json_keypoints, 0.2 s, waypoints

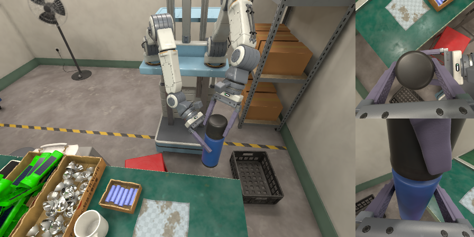R 837 176 907, 58 71 -41, 78 -63 0, 73. L 838 165 1002, 36 -25 -90, -58 -81 0, 73. Camera 1254 91 1451, -70 -11 -70, -12 99 -3
{"right": {"points": [768.0, 90.9, 955.8, 801.1, 205.2, 906.8, 873.2, 146.7, 907.1]}, "left": {"points": [794.8, 195.1, 1110.0, 810.7, 127.2, 1001.8, 864.6, 202.8, 1002.2]}}

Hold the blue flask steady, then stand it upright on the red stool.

{"right": {"points": [767.9, 90.2, 957.3, 805.1, 201.6, 909.2, 869.4, 149.6, 909.5]}, "left": {"points": [805.9, 206.6, 1109.8, 800.0, 140.4, 1001.7, 869.5, 185.4, 1002.0]}}
